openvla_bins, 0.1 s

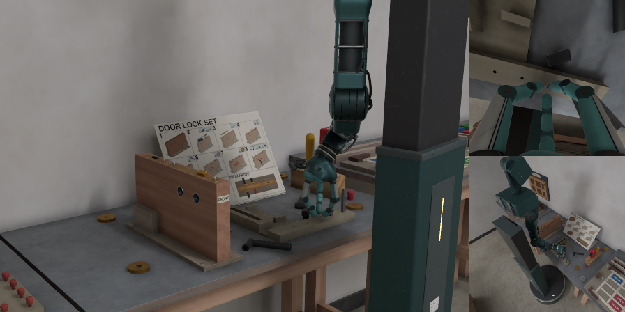R 243 156 1690, 1 97 23, 92 -10 38, 18, tips 0 -17 152, 15 9 153, -15 9 153. Base. Camera 592, 0 -97 -23

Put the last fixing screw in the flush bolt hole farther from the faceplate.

128 130 128 128 128 128 18 128 130 128 126 127 128 130 127 128 128 128 128
